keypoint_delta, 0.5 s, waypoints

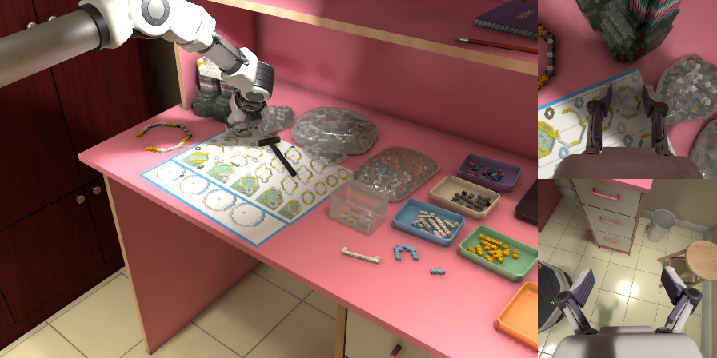R 118 545 128, 38 66 65, 91 -11 -41, 96. L -92 654 1199, -23 78 58, 93 0 38, 46. Camera 673, -2 56 83, 100 4 0

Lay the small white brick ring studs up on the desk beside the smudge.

R500500500500500501500500501 L499498501496501497504501500
